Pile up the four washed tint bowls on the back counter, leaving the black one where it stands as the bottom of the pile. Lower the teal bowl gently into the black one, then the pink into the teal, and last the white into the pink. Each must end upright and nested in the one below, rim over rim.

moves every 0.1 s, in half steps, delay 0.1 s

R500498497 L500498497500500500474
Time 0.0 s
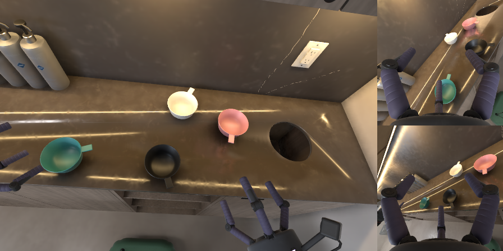C559 R539598275472518594595517525102e524514180 L428606294565523573575501433102e388516206

L499512499498498506500
L493534499495496512460
L489562503490494520460
L485584505485492526460
L482602508482490532460
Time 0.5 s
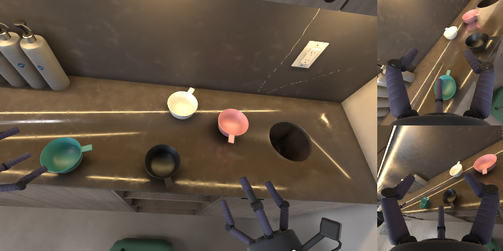C559 R539598275472518594595517525102e524514180 L427613294561530573576503435089e388517208

L482610508481488537460
L484614509480488538461
L485616511478486540500
L488612513480486538500
L492604515481488537500
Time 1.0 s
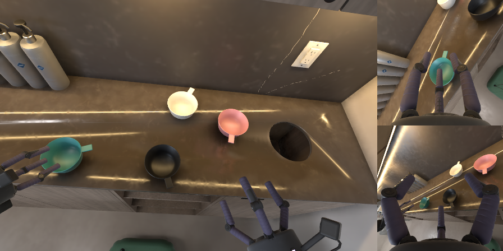C559 R539598275472518594595517525102e524514180 L423635297545553572579514440037e387524215

L498590514482490532500
L501574514485492526500
L502552510488494519500
hold
L501508501
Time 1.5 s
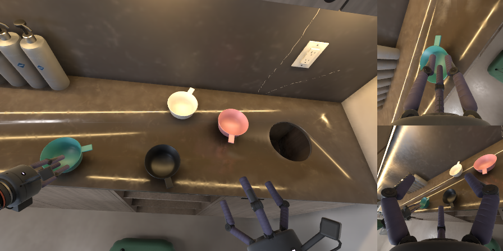C559 R539598275472518594595517525102e524514180 L423652300530568567579522443023e391533221

hold
hold
hold
hold
hold
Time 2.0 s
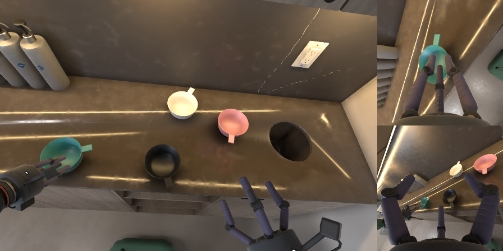C559 R539598275472518594595517525102e524514180 L423653301529569567579523443023e392534221

L500496497
L500494497
hold
hold
hold
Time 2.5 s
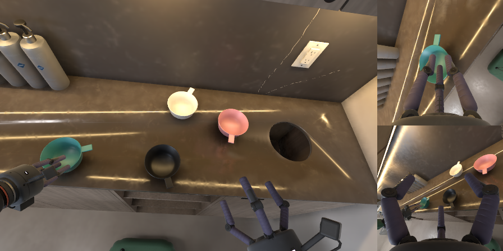C559 R539598275472518594595517525102e524514180 L423653301529569567579523443023e392534221

L503516505
L505536512
L508552518
L508554521
L508548518
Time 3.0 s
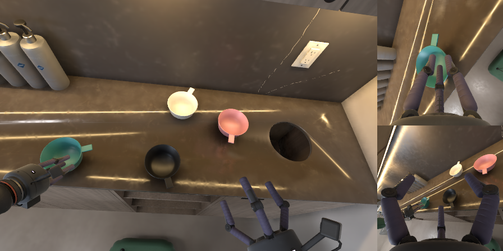C559 R539598275472518594595517525102e524514180 L424658303529569567579523443023e392537225

L506536511
L504522504
L501508501
hold
L501498499500500500477
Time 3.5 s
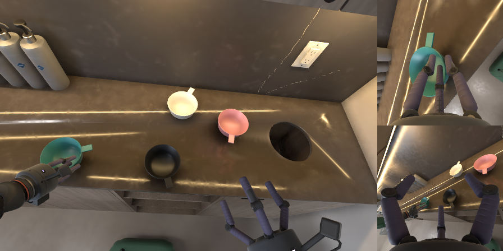C559 R539598275472518594595517525102e524514180 L425665305529569567579523443023e392544230

hold
hold
L500498497
hold
hold
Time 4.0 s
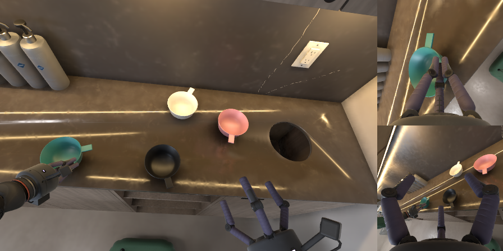C559 R539598275472518594595517525102e524514180 L425665305529569567579523443007e392544231

hold
hold
L500474497
L501450499
L508418500501504501500
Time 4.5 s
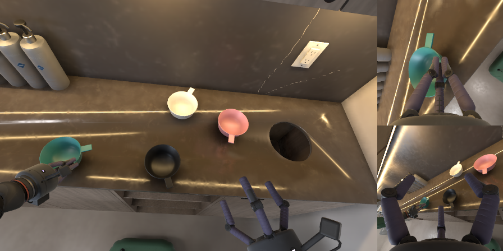C559 R539598275472518594595517525102e524514180 L425663305529569567579523443007e392544230

L521398497500512500500
L545388492500526500500
L572390489500538500500
L601412486500548500500
L625436483501552499500
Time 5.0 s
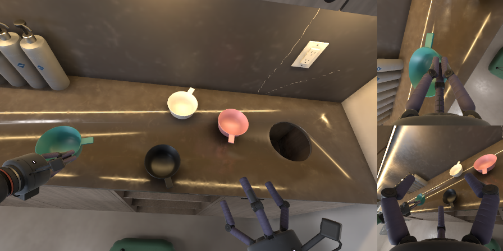C559 R539598275472518594595517525102e524514180 L432644305537569562570523433007e393530223

L641464480501552499500
L647484479501552499500
L650496476501552499500
L651502474500554497500
L650502476500554497500
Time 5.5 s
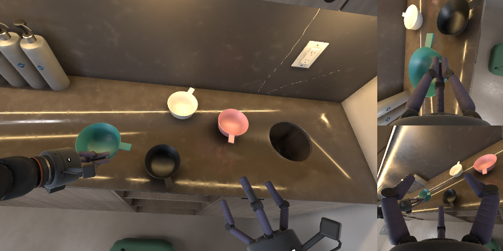C559 R539598275472518594595517525102e524514180 L460638302556569546543523413007e398524231

L649504477499552499500
L640504478500548500500
L629504478500544500500
L609504479501538499500
L587502484501532499500
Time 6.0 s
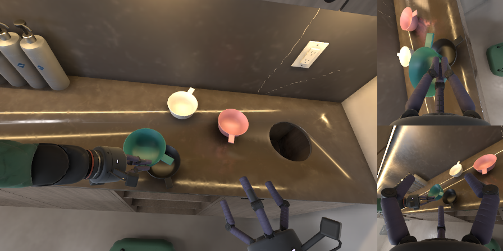C559 R539598275472518594595517525102e524514180 L488639298568569524511523403007e410525247

L554500487
L528498493
hold
hold
hold
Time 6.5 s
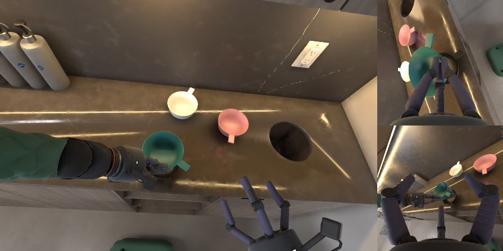C559 R539598275472518594595517525102e524514180 L497640297571569517501523403007e417526252

hold
L499520499
L497542500500502500500e507530531
L497564500
L497572503503502500500
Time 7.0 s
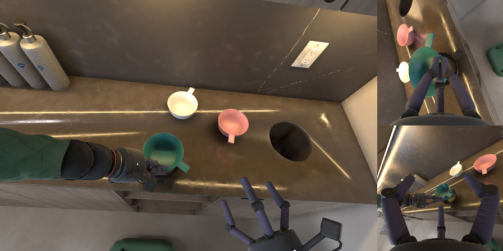C559 R539598275472518594595517525102e524514180 L497644297571569516500523403007e418528254

L497570500
L499564499
L498554496
L498544496
L497532497
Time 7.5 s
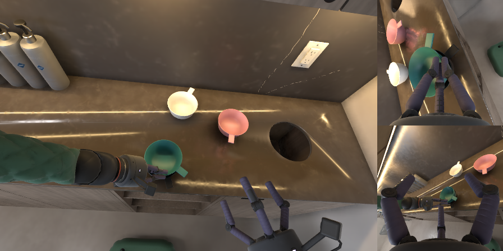C559 R539598275472518594595517525102e524514180 L497658297571569516499524403007e420539260

L499522499
L499514499
L500508497500500500512
hold
hold
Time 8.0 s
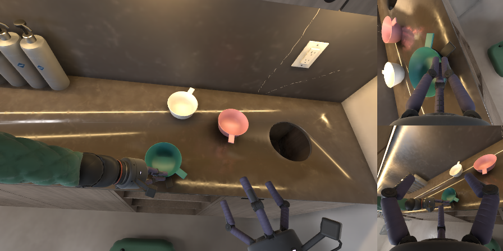C559 R539598275472518594595517525102e524514180 L497662297571569517499524403007e420543262

hold
hold
hold
hold
hold
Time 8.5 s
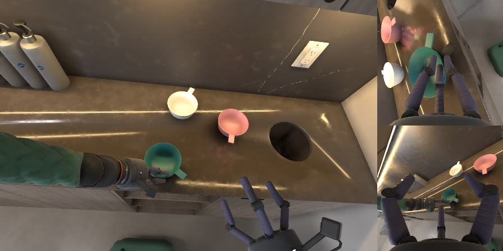C559 R539598275472518594595517525102e524514180 L497662297571569516499524403019e420544262

hold
hold
L497496497
hold
hold
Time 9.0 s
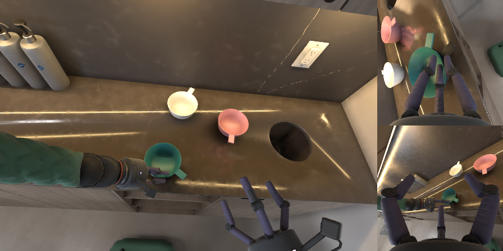C559 R539598275472518594595517525102e524514180 L497662297571569516499524403019e420544262

L497498497
hold
R506502508497502500484 L493486496
R516514527494504500500 L484464494
R530528551489506501468 L471438490
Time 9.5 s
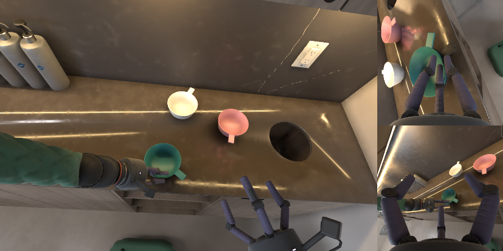C559 R540598276472519594595517525102e525514180 L497661297571569516499524403019e420543262

R542540570486510501500 L461416484501498499500
R552550586482512502468 L451408467501498496536
R557558596479514503500 L440410444501498493500
R560562601477514501478 L433422422501498493540
R561564603477516501500 L429438405502498491540
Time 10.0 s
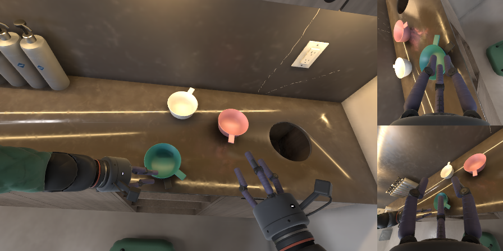C559 R549608292478529593596521517053e537518189 L488646291572567518501525403019e412531252

R561566603477516501475 L430452395501498493540
R560568601477516501500 L433460395501498493540e444464415
R558570603476516503500 L439466403501498493540e449464422
R558572603476516503500 L450470415501498493540
R557572604477516501500 L461478436500500494540
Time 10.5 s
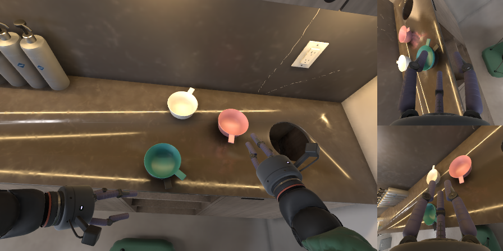C559 R561622314486543589597523504022e550526206 L475636272575563521505526404059e400521234

R557576601477516501500 L478486462500500497540
R554578599477516501500 L490494481499500499536
R551582596477516501500 L497496492
R545584591477516501500
R539582580479514500500
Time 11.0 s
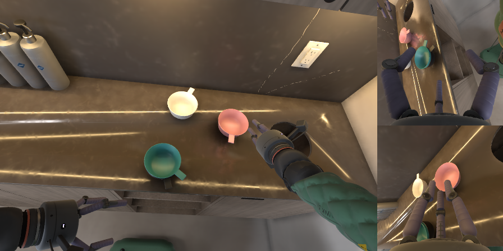C559 R572638335493557582597524491022e559537226 L472634266576562521506526404102e396519227

R528574565482512500500
R518564548486510501500
R509548532490508499500
R504528517
hold
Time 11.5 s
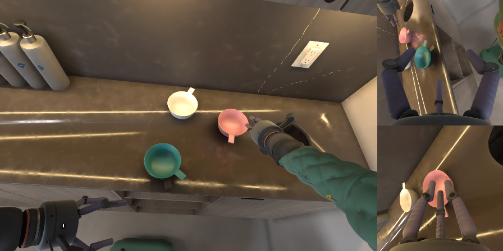C559 R576652347498566575595523482022e562548241 L472634266576562521506526404102e396518226

R500500500
R499496499500502500500
hold
R499496499 L499498499
R500498500
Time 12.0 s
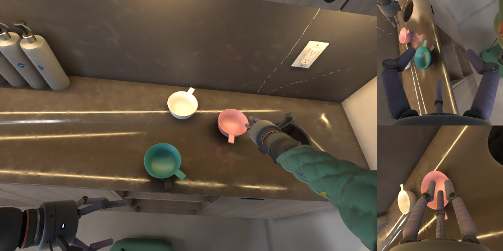C559 R576653347500566575595523480022e562549242 L472634266576562521506526404102e396518226

R499514507500504500500
R498534514500506500500
R497548519
R497552521
R500544518
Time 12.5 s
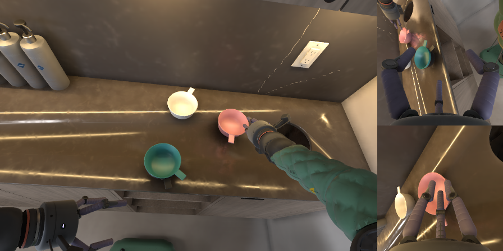C559 R576659350501567575595523478022e561554244 L472634266576562521506526404102e396519227

R500534516
R499520507
hold
hold
R499496499500500500478
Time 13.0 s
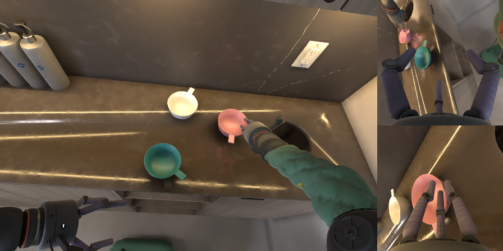C559 R577665352501566575595523478022e561561248 L472634266576562521506526404102e396518226

R499496499
hold
hold
hold
hold
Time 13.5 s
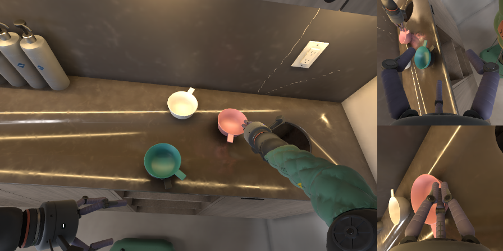C559 R577665352501567575595523478007e561561248 L472634266576562521506526404102e396518227

hold
hold
hold
hold
R496492496
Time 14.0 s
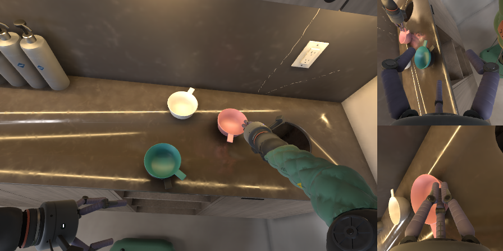C559 R577665352501567575595523478007e561561248 L472634266576562521506526404102e396518226

hold
hold
hold
hold
R497472497
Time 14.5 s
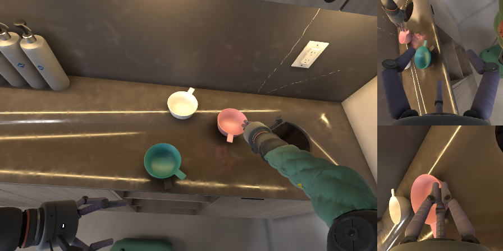C559 R576665352501567575595523477007e561561248 L472634266576562521506526404102e396518227

R497448497
R496416496501494499500
R487396494500488500500
R471388488500476500500
R455386481500464500500
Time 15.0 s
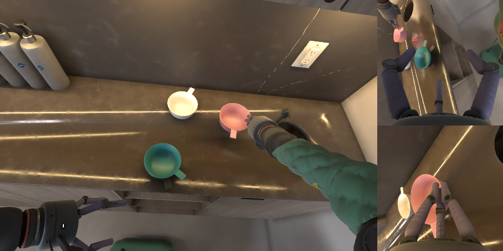C559 R576652352499566575596523481006e561552246 L472634266576562521506526404102e396518227

R429402469500456500500
R405420459499450501500
R384446450499448501500
R374466447499448501500
R366486443499448501500
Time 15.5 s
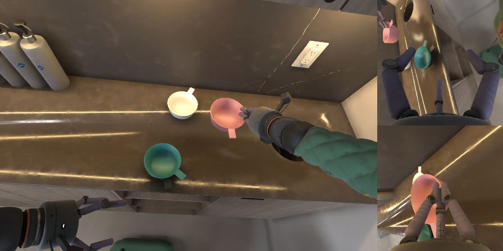C559 R560635346477566571597522510006e563534241 L472634266576562521506526404102e396519227

R366496443500446503500
R366500443501446501500
R368502441501446501500
R366504440499448501500
R367504438499448501500
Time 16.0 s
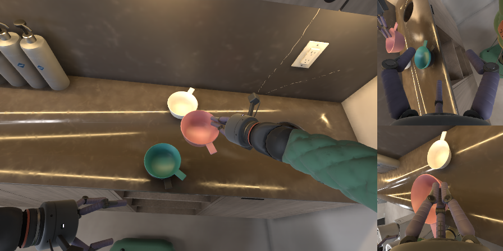C559 R534635334454566559587522544006e560529240 L472634266576562521506526404102e396519227

R372504442499450501500
R381502445500452500500
R395502452500458500500
R415500460500464500500
R442500472499476501500
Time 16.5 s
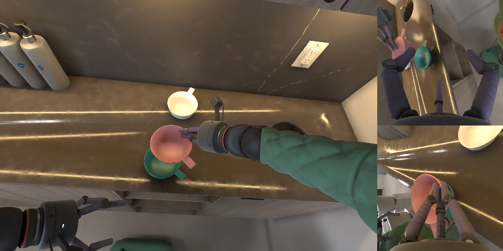C559 R511636323437567540569522569006e555528242 L471634266576562521506526404102e396519227

R469498483
hold
hold
hold
R499518499
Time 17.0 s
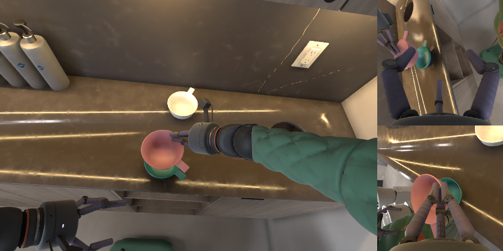C559 R506636321434567535563523574006e553528244 L471634266576562521506526404102e396518227

R497540500501498501500
R497562500
R499570499501498501500
R500570497500498500500
R500564497
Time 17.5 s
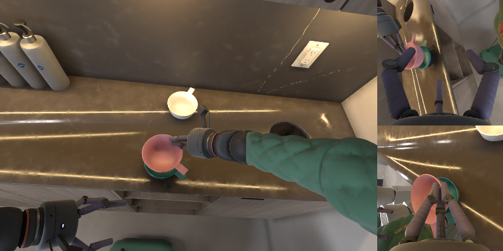C559 R505646321433566534561523575006e554534248 L471634266576562521506526404102e396519227

R500554497
R500544497
R500532497
R498522496
R499512499
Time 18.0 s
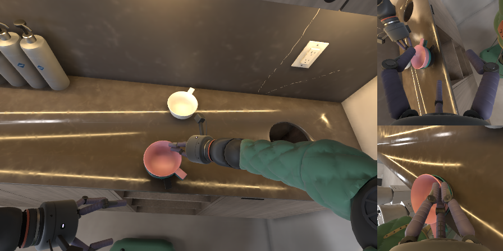C559 R505657321433566534561524576006e555542254 L471634266576562521506526404102e396518226

R499506499500500500512
hold
hold
hold
hold
